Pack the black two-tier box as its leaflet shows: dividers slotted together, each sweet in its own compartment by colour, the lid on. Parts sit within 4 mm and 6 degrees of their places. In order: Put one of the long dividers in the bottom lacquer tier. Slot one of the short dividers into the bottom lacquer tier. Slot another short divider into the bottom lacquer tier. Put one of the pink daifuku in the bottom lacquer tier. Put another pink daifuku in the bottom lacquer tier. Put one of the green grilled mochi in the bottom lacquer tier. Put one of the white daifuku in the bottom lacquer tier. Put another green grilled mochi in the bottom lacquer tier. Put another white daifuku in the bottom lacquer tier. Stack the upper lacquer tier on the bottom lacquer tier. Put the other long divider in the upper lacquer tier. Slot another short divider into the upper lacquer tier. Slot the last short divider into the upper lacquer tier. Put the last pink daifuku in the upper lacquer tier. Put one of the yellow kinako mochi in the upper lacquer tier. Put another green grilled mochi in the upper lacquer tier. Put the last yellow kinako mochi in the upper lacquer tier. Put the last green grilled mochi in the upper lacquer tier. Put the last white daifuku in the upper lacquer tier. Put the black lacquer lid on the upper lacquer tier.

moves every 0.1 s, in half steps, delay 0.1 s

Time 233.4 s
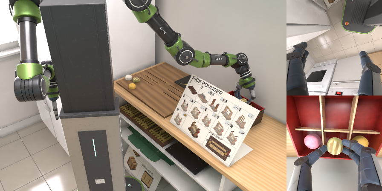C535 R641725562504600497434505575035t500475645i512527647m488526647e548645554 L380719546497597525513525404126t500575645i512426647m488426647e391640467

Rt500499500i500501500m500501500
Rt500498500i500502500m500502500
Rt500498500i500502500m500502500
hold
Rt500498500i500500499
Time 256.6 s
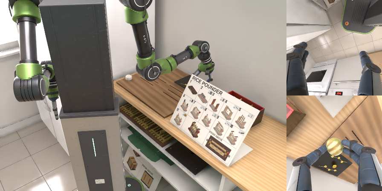C535 R585714591478597501403478505036t500473645i512526646m488527646e505663547 L380719546497597525513525404126t500575645i512426647m488426647e390640466

R631510397500516506500i500495499m500495499
R621520401500516503500
R608524410501514501500
R583526425500512500500t500505499
R559524443
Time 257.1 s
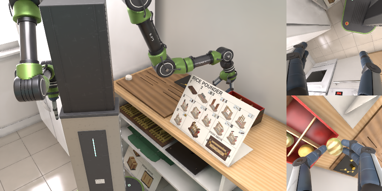C535 R610717572474596504405474515036t500473645i512525646m488526646e523659548 L380719546497597525513525404126t500575645i512426647m488426647e390640466

R536516465500506500500
hold
hold
R501498499500500497500
hold
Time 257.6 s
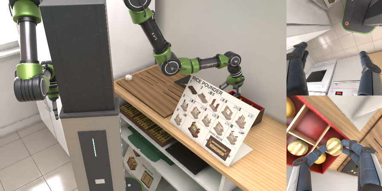C535 R616720566474596505405473518036t500473645i512525646m488526646e530656547 L380719546497597525513525404126t500575645i512426647m488426647e391640466

R497498500
R497498500
R497500500
R497512500
R496524501499500499500
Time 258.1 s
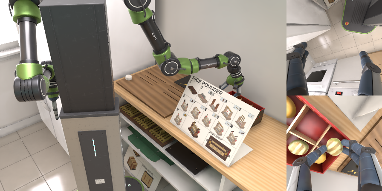C535 R616720566475597505405474518035t500473645i512525646m488526646e530656547 L380719546497597525513525404126t500575645i512426647m488426647e390640466

R496532501
R496532501t500504500i500497500m500497500
R497522500500500500500t500501500i500499500m500499500
R497512500t500499500i500501500m500501500
Rt500498500i500502500m500502500
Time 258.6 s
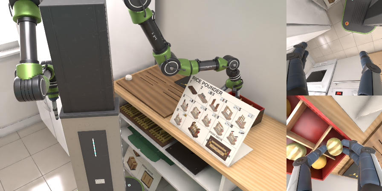C535 R616726567475597504405474518037t500472645i512526646m488527646e530656547 L380719546497597525513525404126t500575645i512426647m488426647e390640467

Rt500498500m500502500
hold
Ri500502500m500501500
Rt500499500i500502500m500502500
Rt500499500i500502500
hold
Rt500499500i500501500
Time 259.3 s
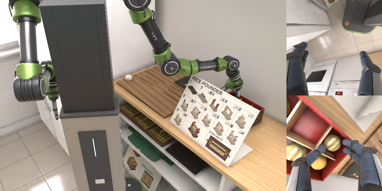C535 R616726567475597504405474518043t500469645i512529646m488530646e530656547 L380719546497597525513525404126t500575645i512426647m488426647e390640466

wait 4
R497498500
hold
hold
R497488500i500501500
R497476500t500495500i500506500m500504500
R497454500t500494500i500508500m500506500
R493436504i500506500m500505500
R468428527499498499500
R435432554497496497500
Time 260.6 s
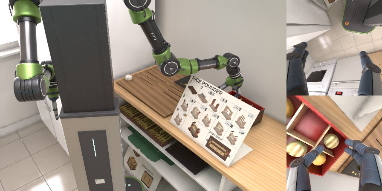C535 R616721567475597504405475518053t500464645i512535646m488534646e529657547 L380719546497597525513525404126t500575645i512426647m488426647e390640467

R403452580497494497500
R381470595497492494500
R368488604497492494500
R362498604497490494500
R360502605499490496500
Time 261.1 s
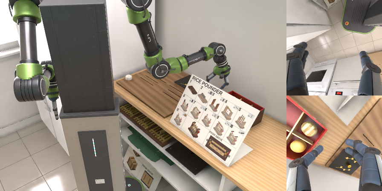C535 R596712583479598501403479514055t500463645i512536646m488535646e511662548 L380719546497597525513525404126t500575645i512426647m488426647e390640466

R359506604499490496500
R358508602499492496500
R358508599500492494500
R358510599502492496500
R357512598502492496500
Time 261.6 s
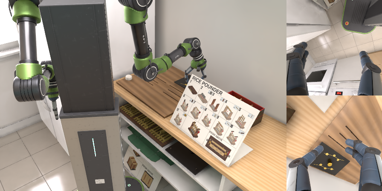C535 R571713602483598499402483509055t500463645i512536646m488535646e500664546 L380719546497597525513525404126t500575645i512426647m488426647e390640466

R357514598502492496500
R354514595502492496500
R354514595502492496500
R351516592502492496500
R351518592502492493500
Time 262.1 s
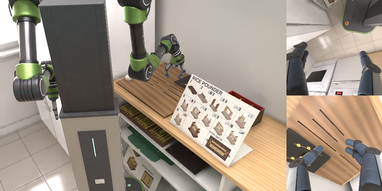C535 R540716623487599498401487502055t500463645i512536646m488535646e495664546 L380719546497597525513525404126t500575645i512426647m488426647e390640466

R351518589502492493500
R350520588502492493500
R349522586503492494500
R349524586502492496500
R350526585502492496500
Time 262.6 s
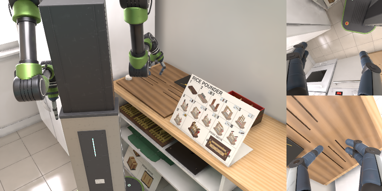C535 R513719639492600499400492497055t500463645i512536646m488535646e493664553 L380719546497597525513525404126t500575645i512426647m488426647e390640466

R351530586502492496500
R356536585502492493500
R365540580502492493500
R376542572502492493500
R398538557502494496500
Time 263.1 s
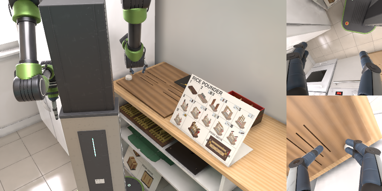C535 R485726656497600499400497492055t500463645i512536646m488535646e485659571 L380719546497597525513525404126t500575645i512426647m488426647e390640466

R424530542502494496500
R454518523
hold
R491502502501500501500
hold
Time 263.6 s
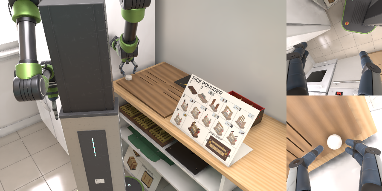C535 R470732664501600499401501488055t500463645i512536646m488535646e477652584 L380720546497597524513525404126t500575645i512426647m488426647e390640466

hold
hold
hold
hold
R503498497
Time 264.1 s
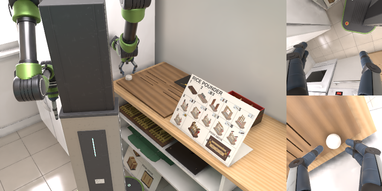C535 R470732665500600500401500489055t500463645i512536646m488535646e477652584 L380720546497597524513525404126t500575645i512426647m488426647e390640466

R504500496
hold
hold
R501498499
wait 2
R501514499
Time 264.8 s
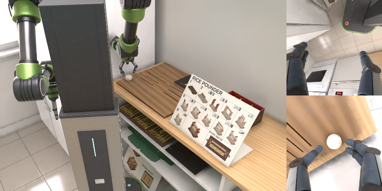C535 R470732665500600500401500489055t500463645i512536646m488535646e478652584 L380720546497597524513525404126t500575645i512426647m488426647e390640466

R501528499
R500536497
R500534497
R500524497
hold
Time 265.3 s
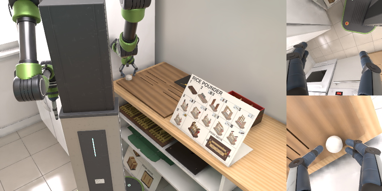C535 R470738665500600500401500489055t500463645i512536646m488535646e477650587 L380720546497597524513525404126t500575645i512426647m488426647e390640466

hold
Rt500504500i500496500m500496500
Ri500495500m500495500
Rt500504500
Rt500504500i500495500m500495500
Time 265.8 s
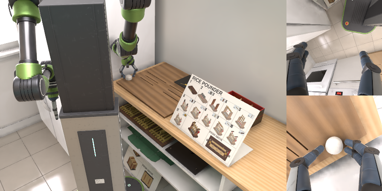C535 R470739664500600500401500489048t500467645i512532646m488531646e477650587 L380720546497597524513525404126t500575645i512426647m488426647e390640466

Rt500504500i500495500m500495500
Rt500504500i500495500m500495500
Rt500504500i500495500m500495500
Rt500504500i500495500m500495500
Rt500499500i500495500m500501500
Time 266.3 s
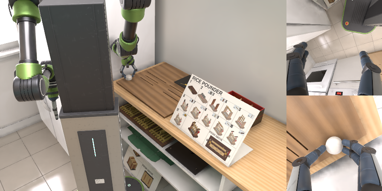C535 R470739665500600500401500489037t500471645i512526646m488526647e477650587 L380720546497597524513525404126t500575645i512426647m488426647e390640466

Rt500500501i500500501m500499500
Rt500504499i500498499m500497499
Rt500507499i500497499m500495499
Rt500505499i500498499m500496499
Rt500505499i500497499m500496499
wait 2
R501488499
R503476497t500505499m500495499
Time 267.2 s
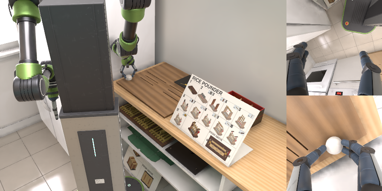C535 R470739665500600500401500489036t500472645i512525646m488526646e477650587 L380720546497597524513525404126t500575645i512426647m488426647e390640466

R509458495501502499500i500496499
R523446487501508499500
R555440469500518500500t500506499
R589444449500530500500
R618452431497538500500
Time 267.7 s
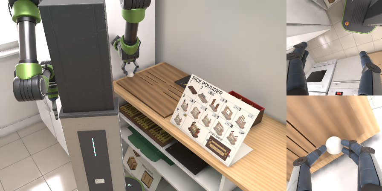C535 R477729661500600500400500496036t500472645i512525646m488525646e481655579 L380720546497597524513525404126t500575645i512426647m488426647e390640466

R635460420497542500500t500506498i500495499m500494499
R643468413497544500500
R646472411499546499500
R647474409499546499500
R647476409499546499500
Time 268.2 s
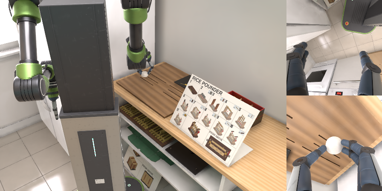C535 R505722645500600499404500526035t500472645i512525646m488525647e491661564 L380719546497597524513525404126t500575645i512426647m488426647e390640466

R646478411500544497500
R646478411500544497500
R646480411500544497500
R647480409500544497500
R647480409500544497500
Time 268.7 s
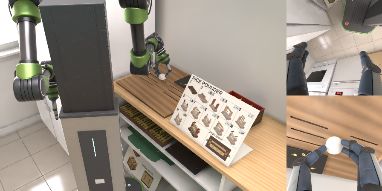C535 R531719630500600500414500551035t500472645i512525646m488525647e496663556 L380719546497597525513525404126t500575645i512426647m488426647e390640466

R647478409500544497500
R646478408500544497500
R643478405500546497500
R643480402499546499500
R642480401499546499500
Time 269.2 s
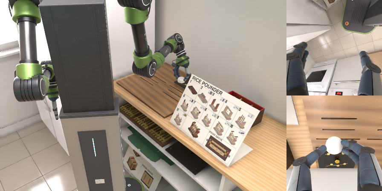C535 R563714610500600500436500577035t500472645i512525646m488525647e502663553 L380719546497597525513525404126t500575645i512426647m488426647e390640466

R639482398499546499500
R637484392499546499500
R633486387500548500500
R629490383500548500500
R626494380500550500500
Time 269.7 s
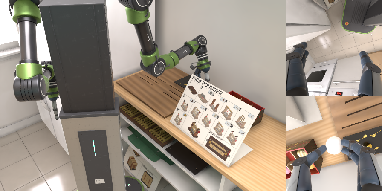C535 R590712589500600501464499593035t500472645i512525646m488525647e514661554 L380719546497597525513525404126t500575645i512426647m488426647e390640466

R623500377499552499500
R621506374499552499500
R616514375499552499500
R608520381500550500500
R597524390500546500500
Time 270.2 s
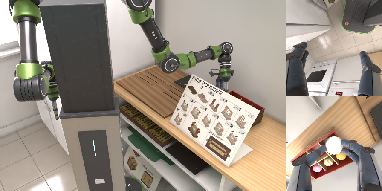C535 R614714565499600501498499600035t500472645i512525646m488525647e533654553 L380719546497597525513525404126t500575645i512426647m488426647e390640466

R577524409499538499500
R556520430499530499500
R532512458
R515504478
hold
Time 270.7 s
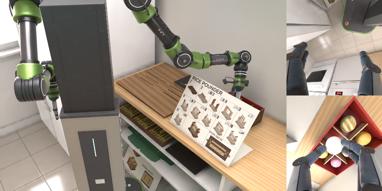C535 R625718552499600501517499598035t500472645i512525646m488525647e545647550 L380719546497597525513525404126t500575645i512426647m488426647e391640467

hold
hold
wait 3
R497498500
R496498501
hold
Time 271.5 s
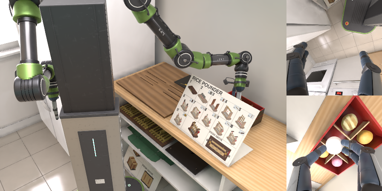C535 R625718551500600500518500598035t500472645i512525646m488525647e546647550 L380719546497597525512525404126t500575645i512426647m488426647e391640467

hold
hold
hold
R497510500500502500500
R497522503
R497532503
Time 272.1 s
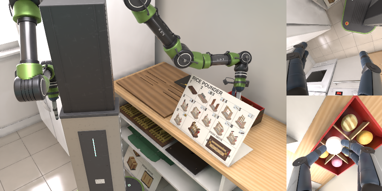C535 R625719552500600500518500598035t500472645i512525646m488525647e546647550 L380719546497597525513525404126t500575645i512426647m488426647e391640467

R499536501
R497534500
R497530500t500504499i500497499m500496499
R497520500t500501500i500499500m500498500
Rt500499500i500501500m500501500
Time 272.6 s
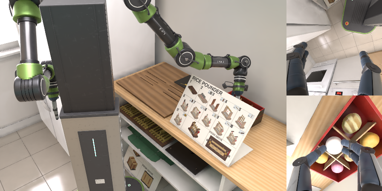C535 R625725552499600500519500598035t500472645i512525646m488525647e548646551 L380719546497597525513525404126t500575645i512426647m488426647e391640467

Rt500498500i500502500m500502500
Ri500502500m500502500
hold
Ri500503500m500502500
hold
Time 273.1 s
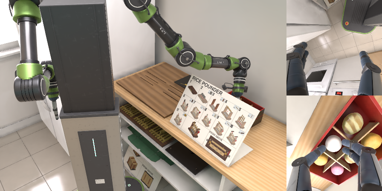C535 R625727552500600500519500598040t500470645i512527646m488527647e548645551 L380719546497597525513525404126t500575645i512426647m488426647e391640467

hold
hold
hold
R497488500
R497476500t500503501i500496500m500495500
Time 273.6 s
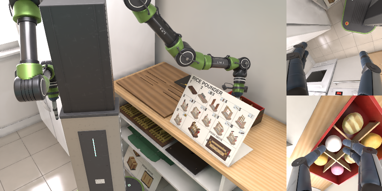C535 R625727552500600500519500598042t500470645i512529647m488529647e548645551 L380719546497597525513525404126t500575645i512426647m488426647e391640467

R497458500t500504501i500495500
R497442506500498500500t500504500
R486436532500486500500t500503499m500497499
R473438565499472501500t500506498i500495499m500495499
R455456603499456501500t500501500i500499500m500500499
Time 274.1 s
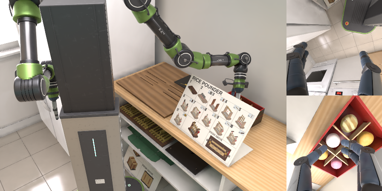C535 R624718554500600500515500599032t500475645i512524646m488524646e543648552 L380719546497597525513525404126t500575645i512426647m488426647e391640467

R443478628499446501500m500501500
R434496644499440501500
R429508648500438500500
R429514648501436501500i500501500
R428520647501436501500
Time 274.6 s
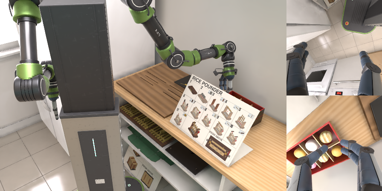C535 R614714577499600499482501598031t500475645i512523646m488524646e534653558 L380719546497597525513525404126t500575645i512426647m488426647e390640467

R427524645501436501500
R424526645503436500500
R422530644503434500500
R421534642503434500500
R421538639503434500500
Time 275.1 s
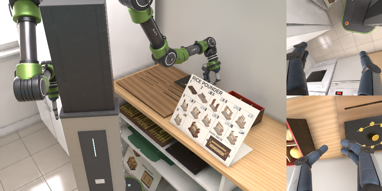C535 R599720609499600499438500578031t500475645i512524646m488524646e524654568 L380719546497597525513525404126t500575645i512426647m488426647e390640466

R424542634504436499500
R433544620504442499500
R443544603501448499500
R457538577501460499500
R469530555501470499500
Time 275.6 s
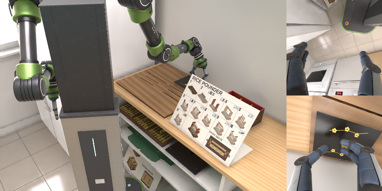C535 R585729634500600499412500547031t500475645i512524646m488524646e520652576 L380719546497597524513525404126t500575645i512426647m488426647e390640466

R480518532
hold
hold
hold
hold
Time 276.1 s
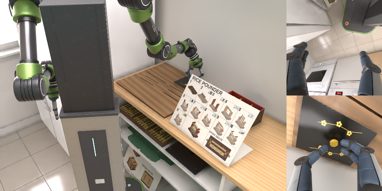C535 R582732639500600500408500538031t500475645i512524646m488524646e519652578 L380719546497597524513525404126t500575645i512426647m488426647e390640466

hold
hold
hold
R499498496
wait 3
R500514497500498500500
R499528496
R499536496
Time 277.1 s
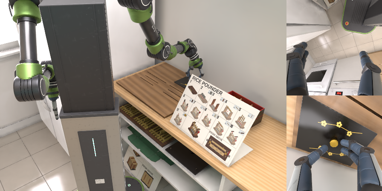C535 R582733639500600500407500538031t500475645i512524646m488524646e520651578 L380719546497597525513525404126t500575645i512426647m488426647e390640466

R499534496
R500524497
hold
hold
Rt500504500i500496500m500497500
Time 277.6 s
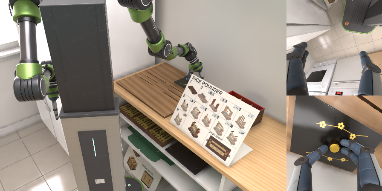C535 R583739639500600500407500537031t500475645i512524646m488524646e521650580 L380719546497597524513525404126t500575645i512426647m488426647e390640466

Rm500496500
Rt500504500i500496500
Rt500504500i500495500m500496500
Rt500504500m500496500
Rt500504500i500496500m500496500
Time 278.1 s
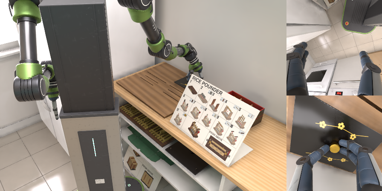C535 R583739639500600500407500537023t500480645i512520646m488520646e521650580 L380719546497597524513525404126t500575645i512426647m488426647e390640466

Rt500499500i500495500m500496500
Rm500501500
Rt500505498i500498499m500498499
Rt500514495i500493497m500492497
R499498499t500517493i500491496m500489496
Rt500515494i500490496m500489496
hold
Ri500490496m500488496
hold
Ri500489496
Rt500515495
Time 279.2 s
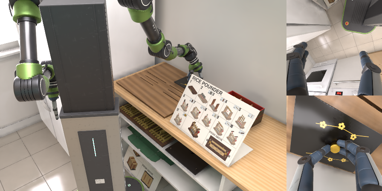C535 R583739639500600500407500537015t500484645i512515646m488517646e521650580 L380719546497597524513525404126t500575645i512426647m488426647e390640466

Rt500515494m500487496
hold
R497496497t500516493i500488495m500486495
R499486499
R499476496i500487495
R502458490t500517493m500485494
R505442479
R514430450m500484494
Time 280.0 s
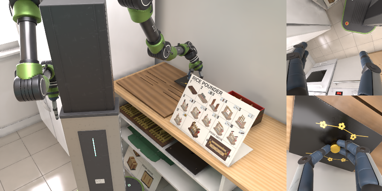C535 R583734638500600500407500537015t500484644i512515646m488517646e519652577 L380719546497597524513525404126t500575645i512426647m488426647e390640466

R524424419t500518492i500486494
R539422397m500483493
R554422386499502501500
R568424384497504500500
R576430385499506499500
